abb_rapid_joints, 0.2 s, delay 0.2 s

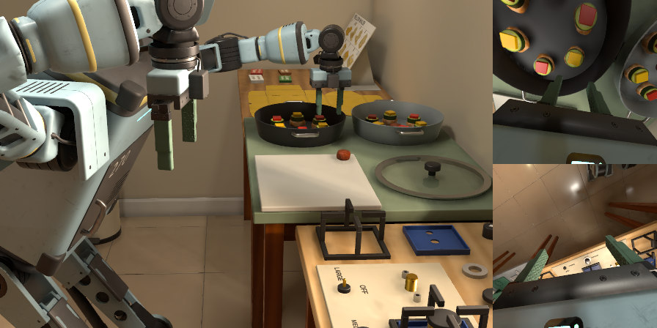R joints 28 118 33 116 -49 102 -140, 339 -365 311, 0 0 -100, 0 100 0, 110. L joints 110 73 -70 74 84 -100 -74, 499 589 97, 0 0 -100, 96 27 1, 47. Torso joints 382. Base. Camera 606 -1213 629, -18 91 -36, 98 19 0
T_ROB_R: MoveAbsJ [28.2,118.5,33.1,116.3,-49.5,102.1,-140.4], vmax, fine, tool0;
T_ROB_R: g_MoveTo 110.0;
T_ROB_L: MoveAbsJ [110.1,72.7,-70.2,74.1,84.1,-100.0,-73.8], vmax, fine, tool0;
T_ROB_L: g_MoveTo 46.9;
Set_torso [381.7];
Set_base [0.0,0.0,0.0];

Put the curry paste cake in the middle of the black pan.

T_ROB_L: MoveAbsJ [110.1,66.4,-70.6,81.8,85.1,-100.7,-59.8], vmax, fine, tool0;
